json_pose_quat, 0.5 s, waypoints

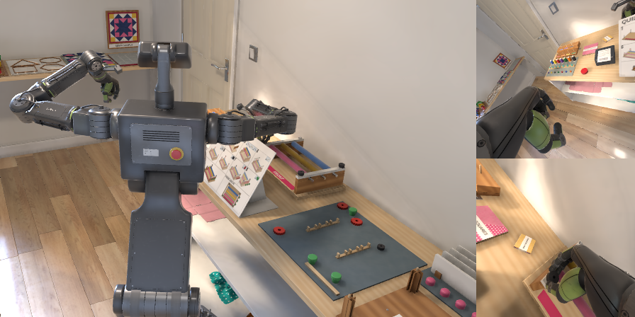R 621 -393 927, -1 0 -100, 74 -67 0, 18, tips 17 29 124, 24 61 125, 7 63 126, -10 43 56, -22 41 51. L 400 268 1168, 0 -1 -100, -96 27 0, 16, tips 17 -26 107, 17 -69 108, 6 -44 74, -10 -40 66, -22 -39 60. Base. Camera -1486 -201 1857, 90 -3 -44, -1 -100 6
{"right": {"position": [0.621, -0.393, 0.927], "rotation": [0.001, 0.914, 0.406, -0.004], "gripper": 0.018, "thumb": [0.017, 0.029, 0.124], "index": [0.024, 0.061, 0.125], "middle": [0.007, 0.063, 0.126], "ring": [-0.010, 0.043, 0.056], "little": [-0.022, 0.041, 0.051]}, "left": {"position": [0.400, 0.268, 1.168], "rotation": [0.004, 0.604, -0.797, 0.003], "gripper": 0.016, "thumb": [0.017, -0.026, 0.107], "index": [0.017, -0.069, 0.108], "middle": [0.006, -0.044, 0.074], "ring": [-0.010, -0.040, 0.066], "little": [-0.022, -0.039, 0.060]}, "base": [0.000, 0.000, 0.000]}

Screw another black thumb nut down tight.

{"right": {"position": [0.619, -0.393, 0.927], "rotation": [-0.001, 0.958, 0.286, -0.003], "gripper": 0.002, "thumb": [0.023, 0.057, 0.113], "index": [0.022, 0.047, 0.119], "middle": [0.006, 0.046, 0.118], "little": [-0.021, 0.041, 0.051]}, "left": {"little": [-0.021, -0.039, 0.059]}}
